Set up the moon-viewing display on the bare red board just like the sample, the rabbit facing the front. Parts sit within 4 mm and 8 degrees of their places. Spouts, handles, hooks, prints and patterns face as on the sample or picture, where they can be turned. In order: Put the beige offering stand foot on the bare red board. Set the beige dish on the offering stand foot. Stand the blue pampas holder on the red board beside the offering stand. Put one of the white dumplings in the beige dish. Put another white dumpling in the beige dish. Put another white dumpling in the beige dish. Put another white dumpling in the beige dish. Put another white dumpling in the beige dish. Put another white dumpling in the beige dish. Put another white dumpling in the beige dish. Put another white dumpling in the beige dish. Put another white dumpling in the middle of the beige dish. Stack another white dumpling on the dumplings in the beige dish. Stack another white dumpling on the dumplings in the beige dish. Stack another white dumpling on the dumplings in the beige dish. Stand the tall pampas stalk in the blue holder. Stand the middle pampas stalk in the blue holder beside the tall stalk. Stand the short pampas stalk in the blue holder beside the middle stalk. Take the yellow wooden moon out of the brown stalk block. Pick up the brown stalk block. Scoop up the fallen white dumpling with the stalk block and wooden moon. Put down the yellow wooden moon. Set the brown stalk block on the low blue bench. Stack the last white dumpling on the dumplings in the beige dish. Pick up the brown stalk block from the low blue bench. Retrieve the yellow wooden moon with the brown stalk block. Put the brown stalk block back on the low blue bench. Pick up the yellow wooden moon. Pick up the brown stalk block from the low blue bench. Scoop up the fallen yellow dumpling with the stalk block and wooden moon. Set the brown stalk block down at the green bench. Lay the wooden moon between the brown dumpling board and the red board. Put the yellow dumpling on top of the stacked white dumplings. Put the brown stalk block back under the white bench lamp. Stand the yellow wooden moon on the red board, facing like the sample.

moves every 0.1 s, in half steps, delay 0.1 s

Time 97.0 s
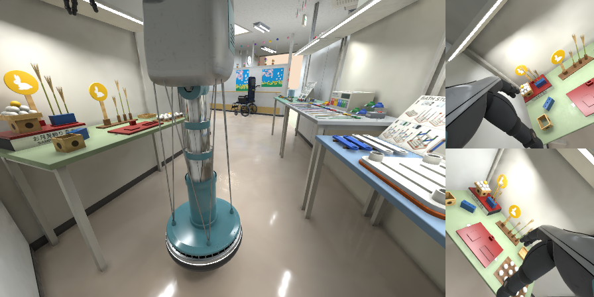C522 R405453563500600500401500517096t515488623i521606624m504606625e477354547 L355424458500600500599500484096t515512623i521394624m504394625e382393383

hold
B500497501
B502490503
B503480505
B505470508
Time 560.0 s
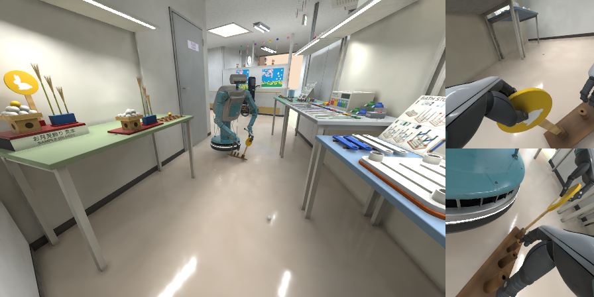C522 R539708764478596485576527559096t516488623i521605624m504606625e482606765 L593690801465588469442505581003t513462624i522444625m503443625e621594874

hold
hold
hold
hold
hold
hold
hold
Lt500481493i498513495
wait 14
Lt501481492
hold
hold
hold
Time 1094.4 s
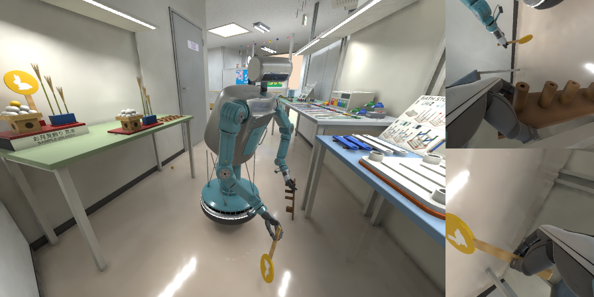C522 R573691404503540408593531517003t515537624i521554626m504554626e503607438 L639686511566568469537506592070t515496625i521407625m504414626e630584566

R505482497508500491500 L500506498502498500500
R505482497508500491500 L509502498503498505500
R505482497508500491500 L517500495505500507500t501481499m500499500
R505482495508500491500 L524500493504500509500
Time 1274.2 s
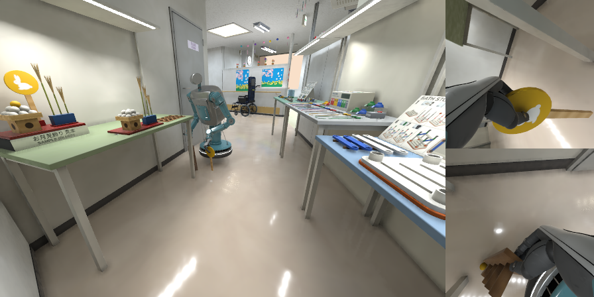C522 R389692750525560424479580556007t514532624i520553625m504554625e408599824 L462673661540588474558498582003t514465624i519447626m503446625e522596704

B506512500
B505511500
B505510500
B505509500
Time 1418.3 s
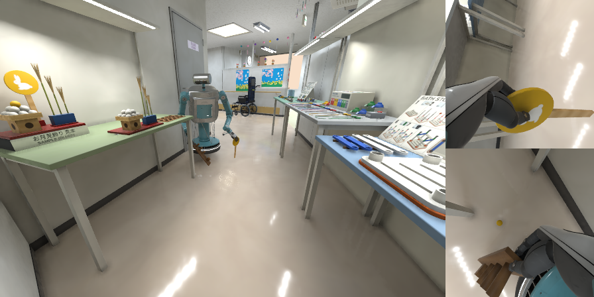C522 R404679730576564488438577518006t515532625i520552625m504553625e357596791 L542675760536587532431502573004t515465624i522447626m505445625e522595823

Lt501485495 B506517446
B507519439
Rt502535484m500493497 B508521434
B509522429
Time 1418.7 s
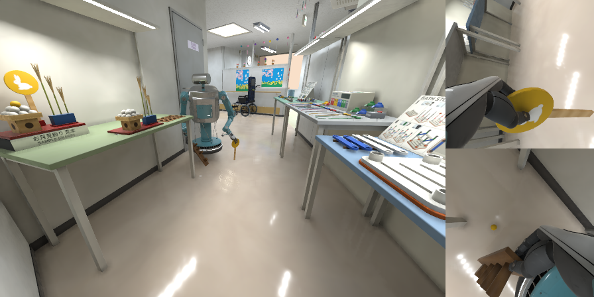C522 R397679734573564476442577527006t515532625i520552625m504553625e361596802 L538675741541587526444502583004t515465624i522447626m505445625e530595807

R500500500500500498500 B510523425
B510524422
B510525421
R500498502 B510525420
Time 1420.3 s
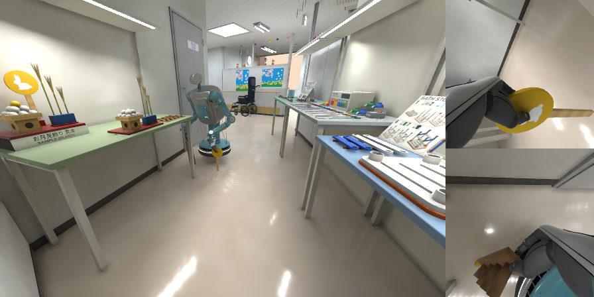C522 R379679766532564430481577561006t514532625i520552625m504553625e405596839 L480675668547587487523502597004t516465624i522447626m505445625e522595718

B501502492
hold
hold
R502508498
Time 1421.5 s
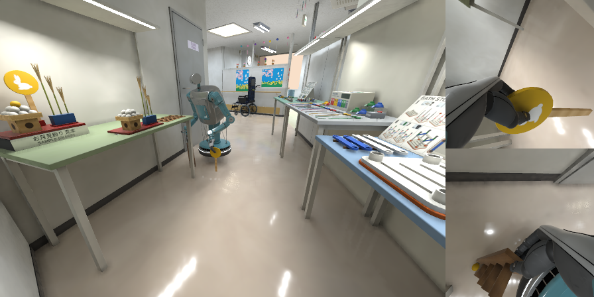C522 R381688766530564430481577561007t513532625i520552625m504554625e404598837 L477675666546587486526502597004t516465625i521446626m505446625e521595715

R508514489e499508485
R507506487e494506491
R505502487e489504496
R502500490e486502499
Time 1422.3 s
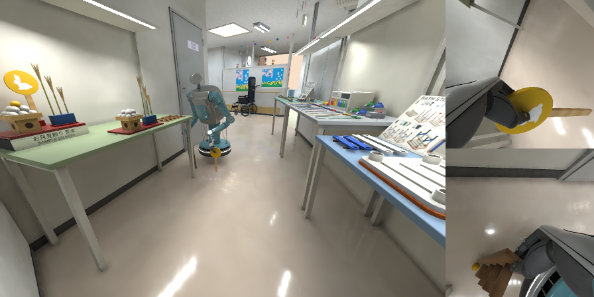C522 R384692762530564430480576561007t513532625i520552625m504554625e402600834 L477675666546587486526502597004t516465625i521446626m505446625e520595715

hold
hold
hold
R500498498
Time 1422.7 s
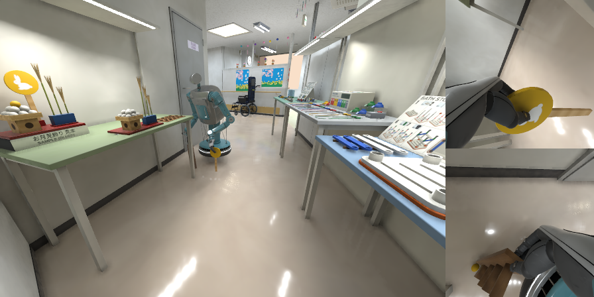C522 R383692762530564430480576561007t513532625i520552625m504554625e402600834 L477675666546587486526502597004t516465625i521446626m505446625e520595715

hold
hold
hold
hold
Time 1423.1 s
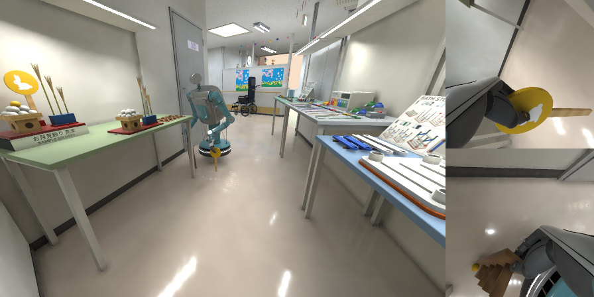C522 R384692762530564430480576561007t513532625i520552625m504554625e402600834 L477675666546587486526502597004t516465625i521446626m505446625e520595715

hold
R500500502
hold
Rt504535484i499480491m500492497
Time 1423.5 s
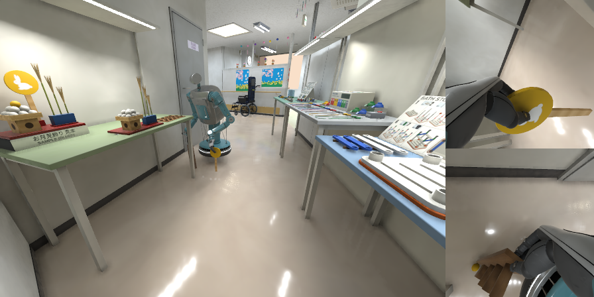C522 R384692762530564430480576561007t513532625i520552625m504554625e402600834 L477675666546587486526502597004t516465625i521446626m505446625e520595715

R500498502
hold
Rt505536484i498482492 Lt500485495
B501501499
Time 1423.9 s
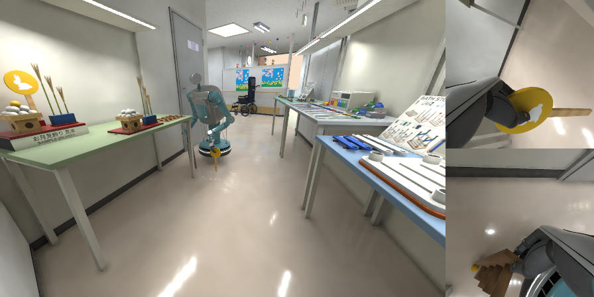C522 R383692762530564430480576561007t513532625i522552625m504555625e402600834 L477675666546587486526502597004t516465625i521446626m505446625e520595715

B502503499
Ri499480490 B502505500
B503507500
B504509500
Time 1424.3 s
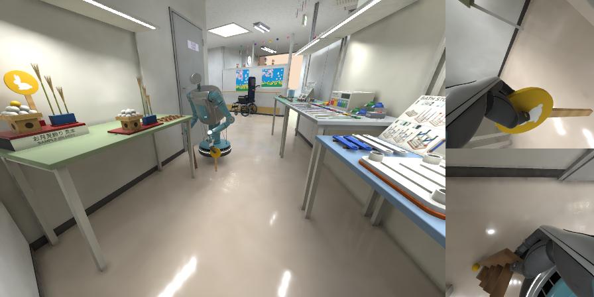C522 R384692761530564430480576561007t513532625i520553626m503555626e402600833 L477675665546587486526502597004t515465624i521447626m505446625e521595714

B505510500
B506511500
B506512500
B506513500
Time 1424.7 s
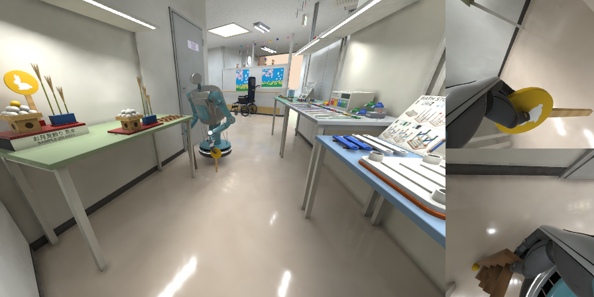C522 R385692757530564430480576561007t513532625i521552626m504555626e404600828 L478675660546587486526502597004t515465624i521447626m505446625e522595710

B507514500
B507514500
B507514500
B507513500
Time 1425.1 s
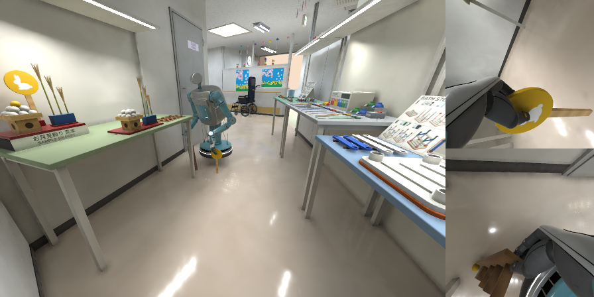C522 R388692750530564430480576561007t513532625i521552626m504555626e406600822 L480675654546587486526502597004t515465624i521447626m505446625e525595703

B506512500
B506511500
B505510500
B504509500
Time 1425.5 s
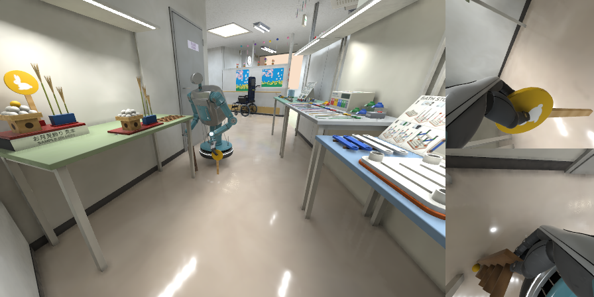C522 R389692745530564430480576561007t513532625i521552625m504555626e408600816 L482675648546587486526502597004t515465624i521447626m505446625e526595697

B503508500
Rt506536483i498481491 B503506500
B502503500
hold
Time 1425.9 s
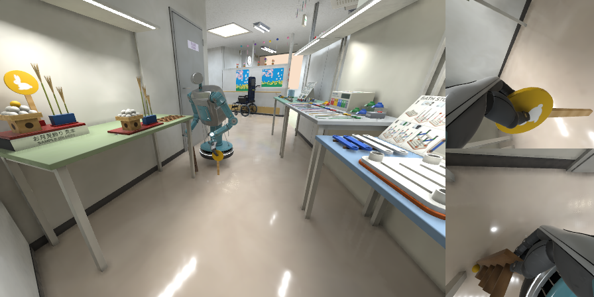C522 R391692741530564430480576561007t513532625i521552625m504555626e409600812 L484675644546587486526502597004t515465624i521447626m505446625e528595694

Rt506536483i497483491
hold
hold
hold
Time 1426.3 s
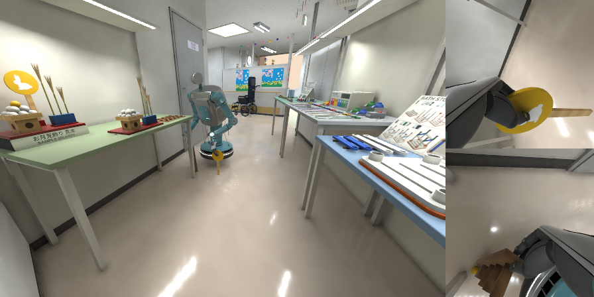C522 R391692741530564430480576561007t514532625i522552625m504555626e409600812 L484675644546587486526502597004t515465624i521447626m505446625e528595694

hold
hold
R508498502498504498500
R518498502499510496500
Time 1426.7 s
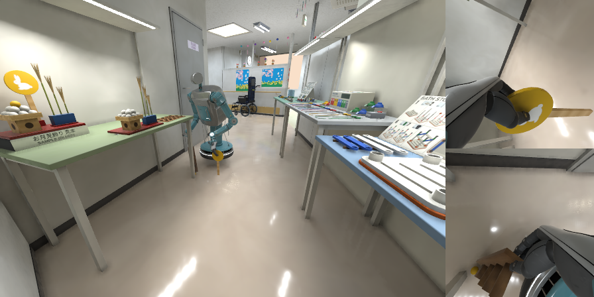C522 R391692741530564430480576561007t514532625i522553625m504555626e409600812 L484675644546587486526502597004t515465624i521447626m505446625e528595694

R526498501499514496500e516496503
R532498502499516494500e511496508
R534498503499516494500e513494507
R533500500499516494500e511496504
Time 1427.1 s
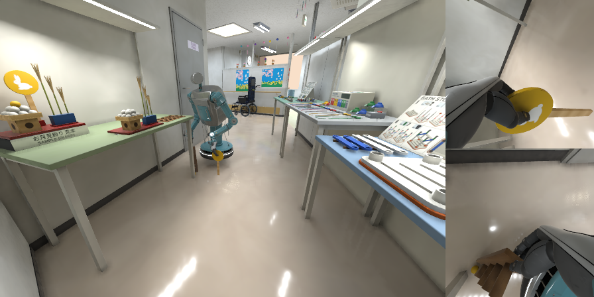C522 R396692741526564428488576563007t514532625i522553625m504555626e412599813 L484675644546587486526502597004t515465624i521447626m505446625e528595694

R527500495499514496500e506498501
R518502489499508496500e499502496
R511500486498504498500e498504491
R505500487e500506492
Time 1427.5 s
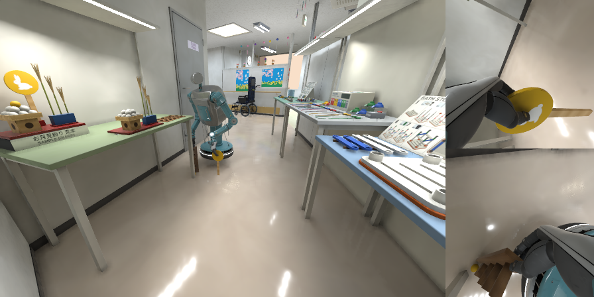C522 R401692740521564426497576565007t514532625i522553625m504555626e414599813 L484675644546587486526502597004t515465624i521447626m505446625e528595694

R504500491e499504494
R502498490e499504494
R502498490e499502494
R502498492e499504494
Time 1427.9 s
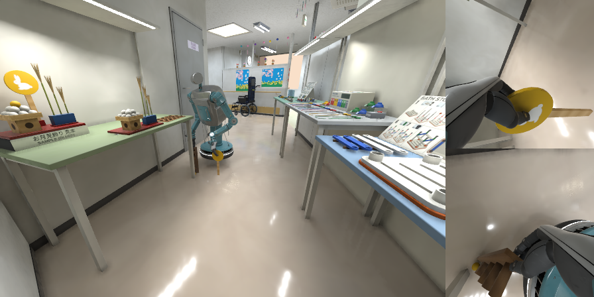C522 R402692738520564426497576565007t514532625i522553625m504555626e414600811 L484675644546587486526502597004t515465624i521447626m505446625e528595694

R501498494e499502496
R501498494t506536483i497481491m501490495e499502496
R502498492e499502496
R501498494e499504496
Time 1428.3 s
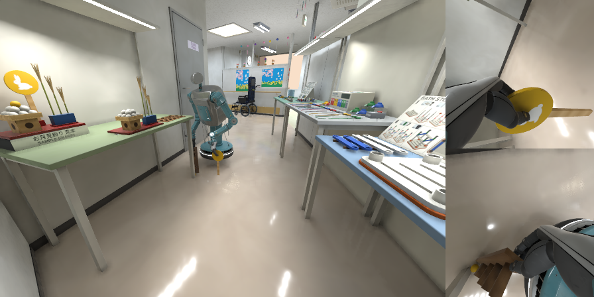C522 R402692736520564426497576565007t514532625i522553625m504555626e415600810 L484675644546587486526502597004t515465624i521447626m505446625e528594694

R501498494e501502496
R501498494e501502496
R501500494e499502496
R501500494e498502498
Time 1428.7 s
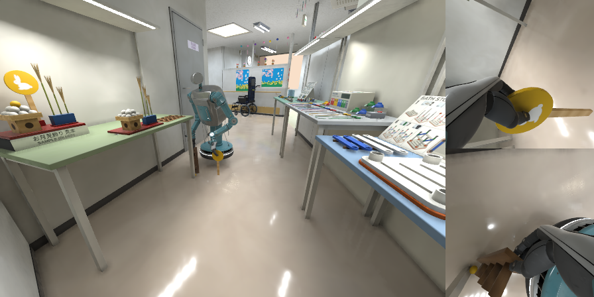C522 R402692735520564426497576565007t515532625i522553625m504555626e415600809 L484675644546587486526502597004t515465624i521447626m505446625e528595694

R501498494e498502498
R501498494e498502498
R501498494
R501498494
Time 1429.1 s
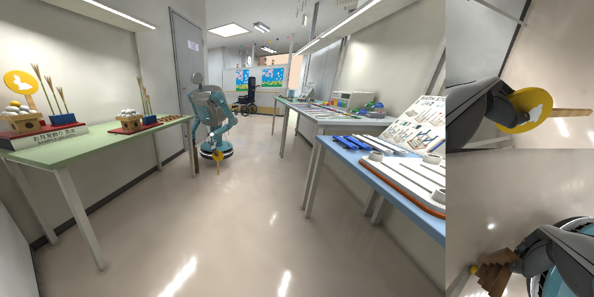C522 R403692733520564426497576565007t515532625i522553625m504555625e415601808 L484675644546587486526502597004t515465624i521447626m505446625e528595694

R501498494
R501500494
R501500496
R501498496
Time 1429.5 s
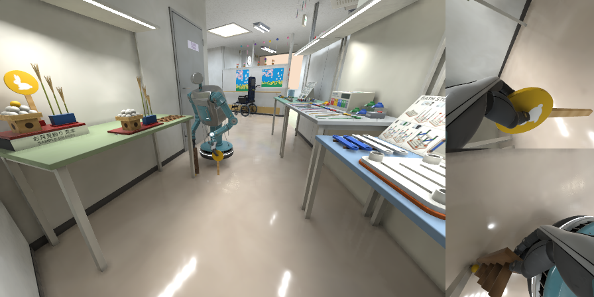C522 R403692732520564426497576565007t515532625i522553625m504555626e415601807 L484675644546587486526502597004t515465624i521447626m505446625e528595694

R501498496
R501498496
hold
R500498498
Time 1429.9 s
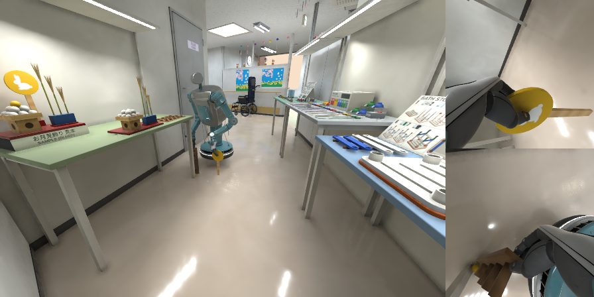C522 R403692731520564426497576565007t515532625i522553625m504555625e415601806 L484675644546587486526502597004t515465624i521447626m505446625e528595694

R501498496
hold
hold
R500498498
R501498496
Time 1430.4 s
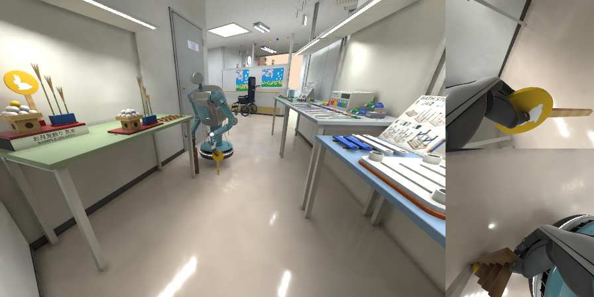C522 R403692731520564426497576565007t515532625i522553625m504555625e415602806 L484675644546587486526502597004t515465624i521447626m505446625e528595694

hold
R500500498
R500500498
hold
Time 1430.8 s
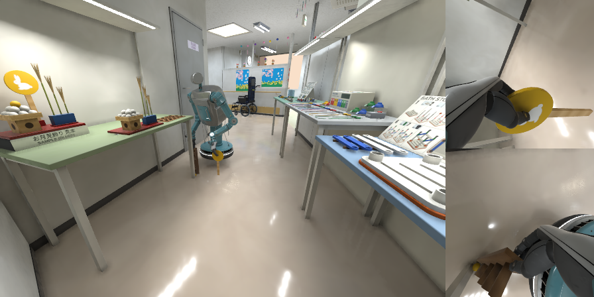C522 R403692730520564426497576565007t515532625i522553625m504555625e415602805 L484675644546587486526502597004t515465624i521447626m505446625e528595694

hold
R500498498
hold
hold
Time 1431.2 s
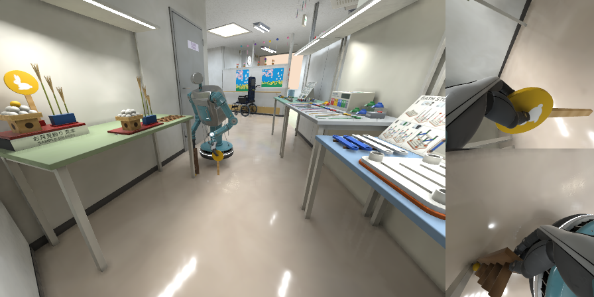C522 R403692730520564426497576565007t515532625i522553625m504555625e416602805 L484675644546587486526502597004t515465624i521447626m505446625e528595694

hold
R499498506 L502500500502498500500
R498494512 L502502502504494501500
R497486516 L503504505505488503500
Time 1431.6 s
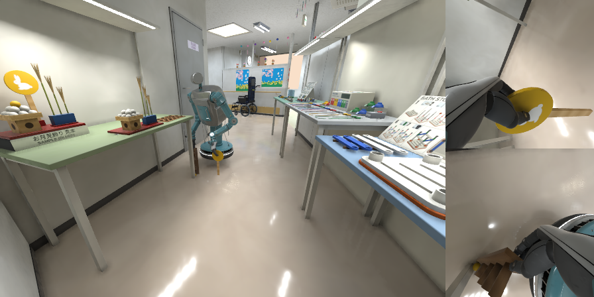C522 R403692730520564426497576565007t515532625i522553625m504555625e416602805 L484675644546588486525501597004t515465624i521447626m505446625e528595694

R497478516 L505508507507484504500
R495472513 L509510508509480504500
R495466513 L510510510511478504500
R498464512 L510510510511476504500
